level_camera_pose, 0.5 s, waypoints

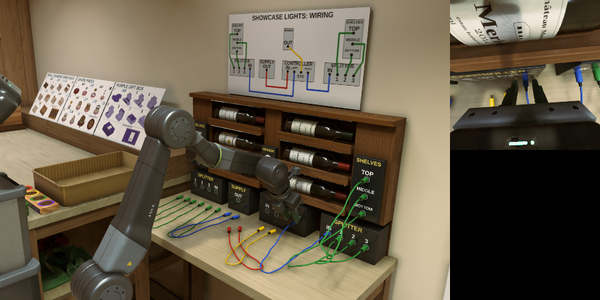R 234 560 1225, 37 85 38, 72 0 -70, 30. Base. Camera 1414, 0 26 97, 100 -1 0
R558640556537585538572500430030 B500500500

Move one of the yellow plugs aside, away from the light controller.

R544638560541585533563500422030
